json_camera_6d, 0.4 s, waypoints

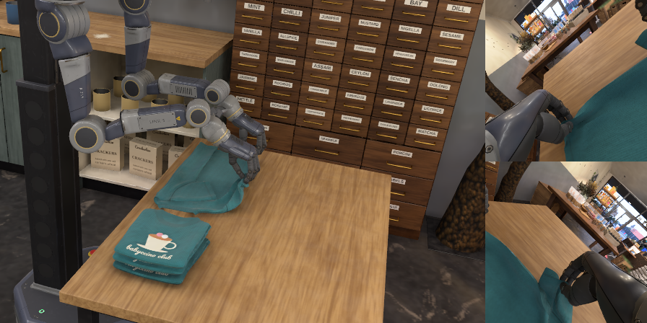R 5 42 1633, 6 90 44, 100 -4 -4, 0, tips 15 43 122, 21 57 125, 4 56 124, -13 53 122, -28 55 109. L 34 -26 1881, 5 91 41, -97 -6 25, 0, tips 16 -41 123, 21 -56 125, 4 -54 125, -13 -51 122, -27 -52 109. Base. Camera 1642, 9 -89 -44
{"right": {"position": [0.005, 0.042, 1.633], "rotation": [0.016, -0.440, 0.898, 0.998, -0.043, -0.038], "gripper": 0.000, "thumb": [0.015, 0.043, 0.122], "index": [0.021, 0.057, 0.125], "middle": [0.004, 0.056, 0.124], "ring": [-0.013, 0.053, 0.122], "little": [-0.028, 0.055, 0.109]}, "left": {"position": [0.034, -0.026, 1.881], "rotation": [-0.256, 0.408, -0.876, -0.965, -0.058, 0.254], "gripper": 0.000, "thumb": [0.016, -0.041, 0.123], "index": [0.021, -0.056, 0.125], "middle": [0.004, -0.054, 0.125], "ring": [-0.013, -0.051, 0.122], "little": [-0.027, -0.052, 0.109]}, "base": [0.000, 0.000, 0.000]}

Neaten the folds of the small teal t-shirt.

{"right": {"position": [-0.032, 0.020, 1.633], "rotation": [0.132, -0.426, 0.895, 0.979, -0.087, -0.186], "gripper": 0.000, "thumb": [0.017, 0.055, 0.117], "index": [0.021, 0.048, 0.122], "middle": [0.004, 0.053, 0.123], "ring": [-0.013, 0.053, 0.122], "little": [-0.027, 0.056, 0.109]}, "left": {"position": [0.023, -0.034, 1.881], "rotation": [-0.256, 0.404, -0.878, -0.954, 0.044, 0.298], "gripper": 0.000, "thumb": [0.018, -0.056, 0.117], "index": [0.020, -0.045, 0.121], "middle": [0.004, -0.050, 0.123], "ring": [-0.013, -0.050, 0.122], "little": [-0.027, -0.052, 0.109]}, "base": [0.000, 0.000, 0.000]}
